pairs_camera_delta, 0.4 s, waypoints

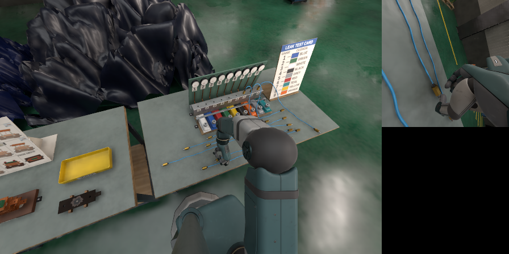R 154 191 744, -39 58 71, 53 77 -35, 10, tips 17 29 107, 18 64 108, 7 44 75. Base. Head 70 60. Camera 1565, 0 -50 -87

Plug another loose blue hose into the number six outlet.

position x=+6 y=+13 z=+30 rotation rx=+0.5 ry=+1.0 rz=+0.8 grip=+1 thumb thumb_x=+0 thumb_y=-1 thumb_z=-1 index index_x=+0 index_y=+0 index_z=+0 middle middle_x=+0 middle_y=+0 middle_z=+0 | base forward=+0 left=+0 turn_left=+0.0
